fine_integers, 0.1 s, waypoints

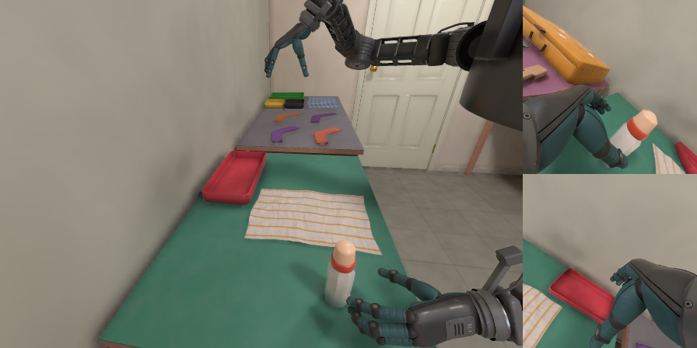R 585 -109 398, 0 0 -100, 100 0 0, 96, tips 15 -12 123, 21 106 124, 4 106 125, -13 107 122. L 382 404 98, 72 -60 -34, -65 -76 -1, 85, tips 15 3 125, 21 -95 126, 4 -98 125, -12 -98 122. Camera 508 703 487, 18 -86 -48, -98 -19 -4
58545,-10879,39766,-22206,-22217,1,9600,1492,-1201,12307,2112,10563,12425,394,10632,12533,-1256,10666,12163,38199,40352,9767,21563,-7998,15158,8457,1510,299,12455,2095,-9536,12602,407,-9779,12531,-1244,-9778,12157

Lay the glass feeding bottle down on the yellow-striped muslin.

58542,-10913,39797,-22206,-22216,2,9600,1492,-1200,12307,2113,10562,12425,393,10631,12533,-1256,10666,12164,40541,38765,7767,21550,-7961,15185,7946,1507,-51,12463,2103,-9541,12578,404,-9464,12532,-1246,-9512,12159
